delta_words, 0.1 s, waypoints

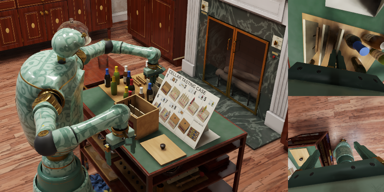R -94 1032 1242, 0 100 0, -78 0 -62, 110. L 55 1192 2131, 0 100 0, -85 0 -52, 4. Base. Camera 2072, 0 51 86, 100 0 0

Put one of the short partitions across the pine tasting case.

R near 1 tipaway 0 L left 1 up 58 near 1 ccw 1 close 4 B500500500
